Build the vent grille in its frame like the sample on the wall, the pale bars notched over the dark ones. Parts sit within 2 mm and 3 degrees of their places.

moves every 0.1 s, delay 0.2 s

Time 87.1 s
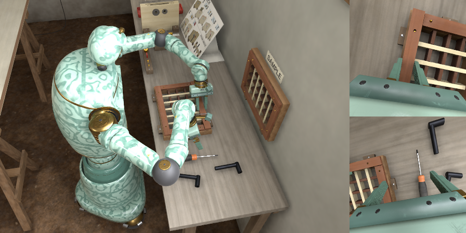C550 R527772450533594506518500402110e492720376 L533790505507593463401501484029e481733581

L500504500
hold
hold
L500504500501500500516
R500500500
L500502500
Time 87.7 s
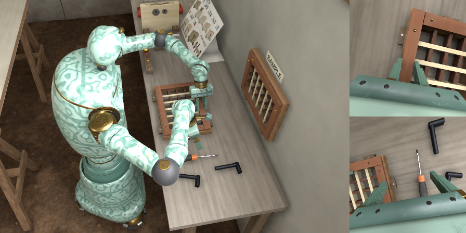C550 R527772450533594506518500402110e492720376 L533791505507593463401501484029e481733580

L500499500
L499494500
L499484500
L499473502500499500507
L496469514500494500500
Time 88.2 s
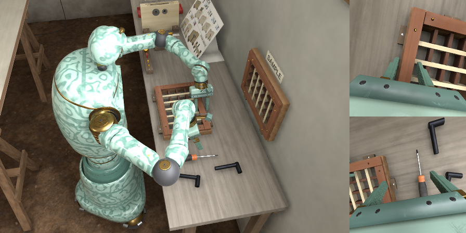C550 R527772450533594506518500402110e492721376 L533791505507593464401501484045e481733580

L492470529501489501510
L489478540502484502500
L488485544502482502509
L488489545502481502500
L488489546502481502509
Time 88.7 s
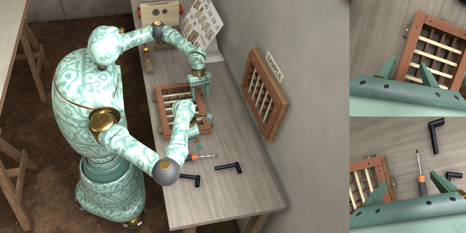C550 R527772450533594506518500402110e492721376 L531779513510593466404501473062e476725589

L487489545501481501500
L487490545501482501510
L488489546501481500500
L488489545501481500509
L488489545500481500500
